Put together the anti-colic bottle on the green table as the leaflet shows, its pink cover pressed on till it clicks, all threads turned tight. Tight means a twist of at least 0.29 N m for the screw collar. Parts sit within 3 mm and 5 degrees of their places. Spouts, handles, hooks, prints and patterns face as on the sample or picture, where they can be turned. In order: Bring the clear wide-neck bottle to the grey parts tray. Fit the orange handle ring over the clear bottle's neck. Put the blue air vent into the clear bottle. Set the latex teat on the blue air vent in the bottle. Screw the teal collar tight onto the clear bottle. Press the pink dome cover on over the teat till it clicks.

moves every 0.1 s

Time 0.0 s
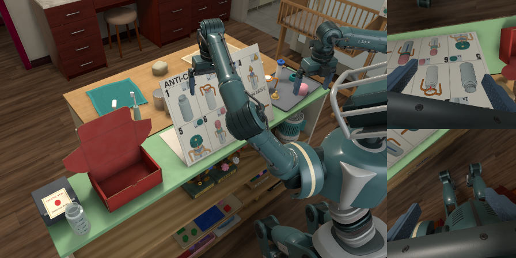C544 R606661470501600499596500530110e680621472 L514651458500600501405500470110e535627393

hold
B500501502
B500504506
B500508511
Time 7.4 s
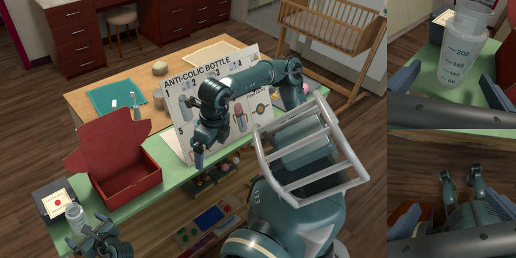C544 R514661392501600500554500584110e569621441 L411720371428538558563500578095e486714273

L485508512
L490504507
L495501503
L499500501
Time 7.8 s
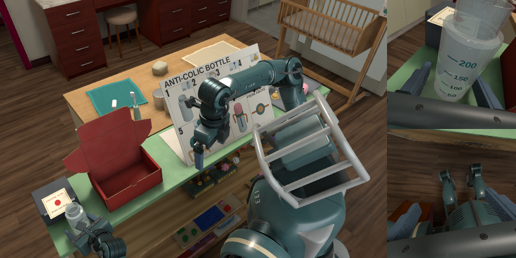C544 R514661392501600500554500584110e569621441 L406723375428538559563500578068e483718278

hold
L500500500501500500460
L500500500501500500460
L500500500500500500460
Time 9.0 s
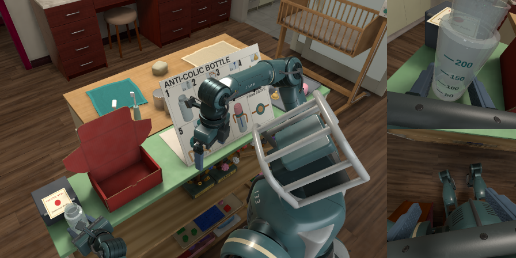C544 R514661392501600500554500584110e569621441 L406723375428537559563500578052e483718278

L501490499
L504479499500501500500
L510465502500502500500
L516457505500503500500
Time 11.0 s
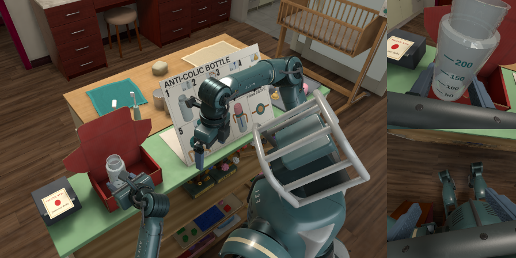C544 R514661393501600500554500584110e570621442 L442688394435537566572500570052e471712296

B496491500
B496488500
B495486501
L500500500 B494484501
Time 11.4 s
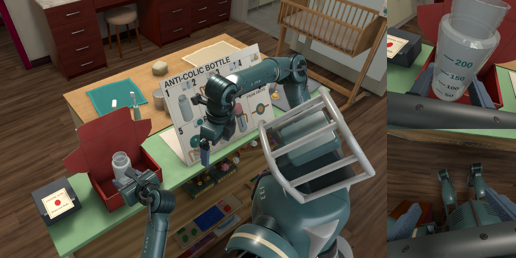C544 R519661396501600500554500584110e574621445 L446688397435537566572500570052e475712299

B493482501
B493479500
B492477500
B492475501
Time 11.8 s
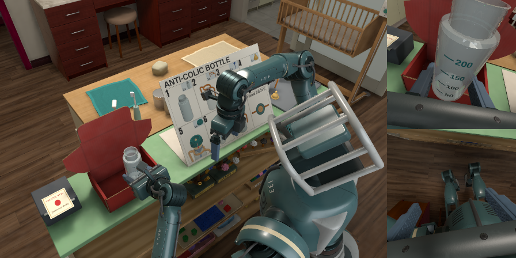C544 R526661402501600500554500584110e582621451 L454688402435537566571500570052e483712304

B491473501
B490471501
B489469501
B489468501
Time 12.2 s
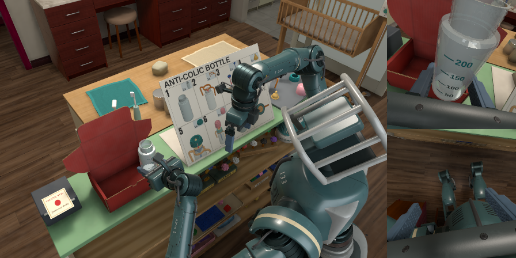C544 R537661410501600500554500584110e592621459 L464688410435537566571500570052e494712312

B489466501
B488465501
B487464501
B487464501
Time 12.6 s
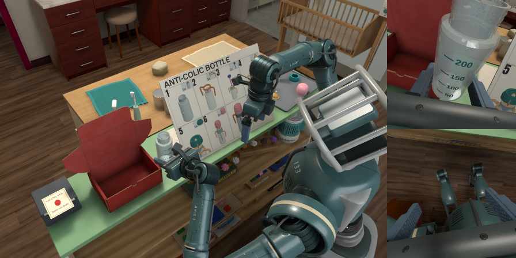C544 R548661419501600500554500584110e605621469 L475688419435537566571500570052e507712322

B487463501
B487462502
B487461502
B487461501
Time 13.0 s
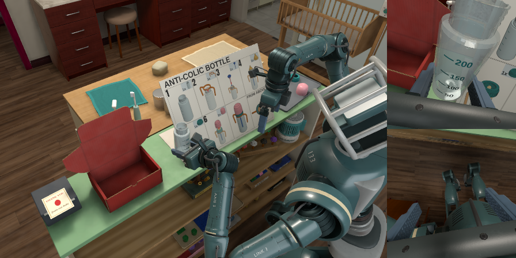C544 R564661431501600500553500585110e618621480 L491688430434537566571500571052e521712333

B487461501
B487461501
B486461501
B486462501
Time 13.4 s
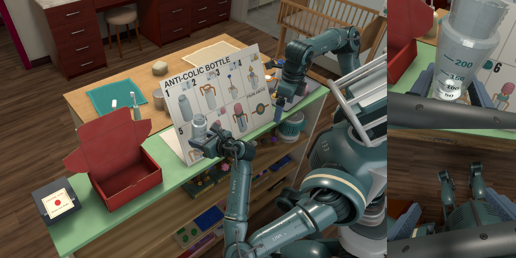C544 R576661441501600500553500585110e632621492 L504688440434537565570500571052e536712344

B487462501
B488463501
B488464501
B488466501
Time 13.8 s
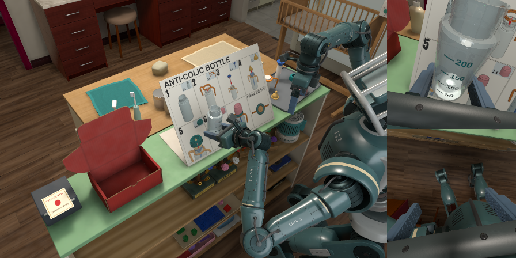C544 R591661453501600500553500585110e646621503 L519688452434537565570500571052e550712355

B488467501
B489468501
B490469501
B490471501
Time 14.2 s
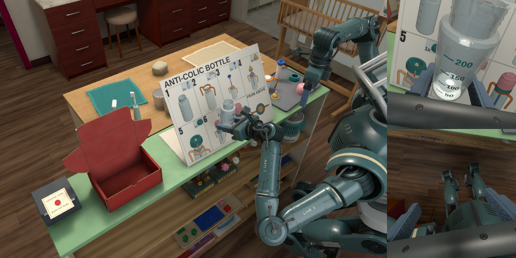C544 R603661463501600500552500585110e657621513 L531688462434537565570500571052e562712364

B490473501
B491475501
B492477501
B493480501
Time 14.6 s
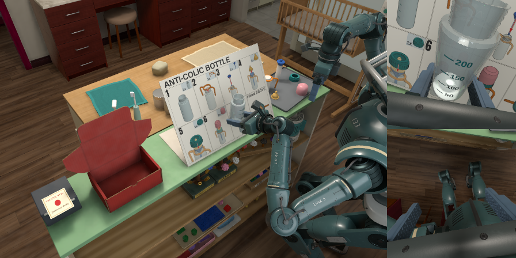C544 R612661469501600500552500585110e667621520 L539688468433537565570500572052e572712372

B494482501
B495484500
B495486500
B496489500
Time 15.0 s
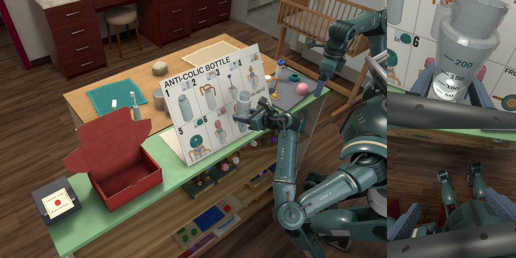C544 R619661475501600500552500585110e673621525 L546688473433537565570500572052e578712376

B497491501
B498494501
B499496500
hold
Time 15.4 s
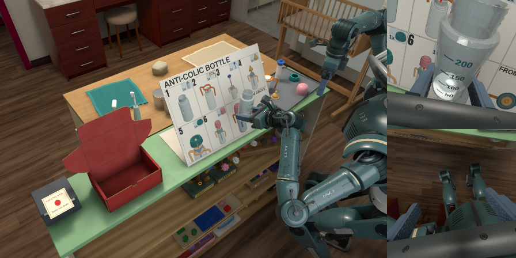C544 R621661477501600500552500586110e675621527 L548688475433537565570500572052e580712378

hold
hold
hold
hold
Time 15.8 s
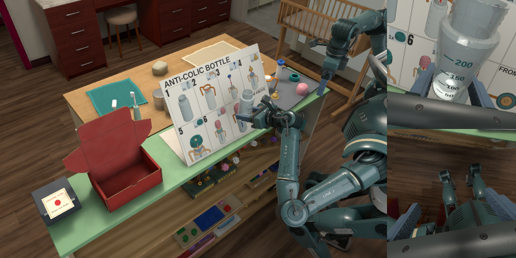C544 R621661477501600500552500585110e675621527 L548688475433537565570500572052e580712378

R499503510500499500463 L508501505
R497506521 L516502511500501500500
R495509533500498500500 L524502517
R493512541500496500500 L531503521500502500500
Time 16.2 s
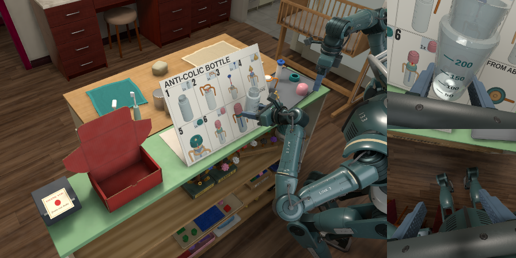C544 R619664487501600500549500587086e675623534 L557689481434537565570500571052e578712384

R492515546500496500500e506511529 L535504524500502500500
R491516548500496500500e507512528 L536504526500503500500
R490516546500495500500e504514527 L536504525500503500500
R489516546500495500500e502515525 L536504525500503500500
